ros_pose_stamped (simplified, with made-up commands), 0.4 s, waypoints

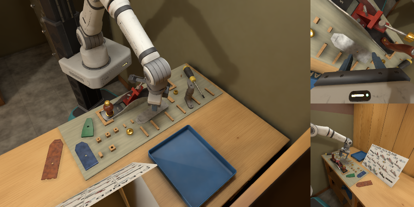R 577 -135 887, -18 24 -95, -42 86 30, 59. Camera 894 -594 1510, -38 54 -75, 81 58 1
pose: {position: {x: 0.5774, y: -0.1351, z: 0.8873}, orientation: {x: 0.229, y: -0.961, z: -0.140, w: 0.060}}
gripper: {position: 0.0587}

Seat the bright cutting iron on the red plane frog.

pose: {position: {x: 0.5712, y: -0.1581, z: 0.8623}, orientation: {x: 0.554, y: -0.831, z: -0.042, w: -0.029}}
